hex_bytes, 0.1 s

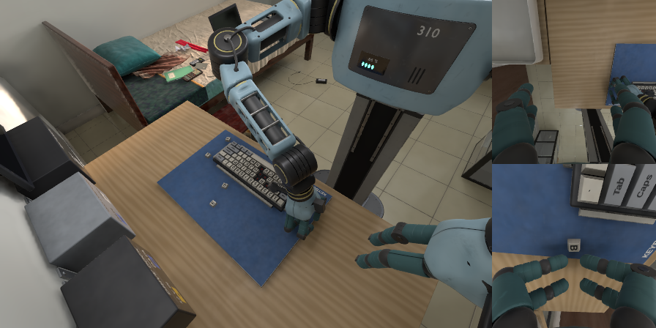R 111 575 240, 21 97 -15, 59 0 81, 13, tips 19 -14 109, 19 15 109, -19 15 109, -19 -15 109. L 183 310 46, 0 100 0, -73 0 68, 112, tips 19 66 131, 19 -66 131, -19 -66 131, -19 66 131. Base. Camera 606, -7 79 61, 100 9 0

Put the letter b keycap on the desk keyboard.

8157FF836800800800E678008008008007E37ED8007EB7F580081B7F4800800800800800800000800800800800800800800800800800800800800800800
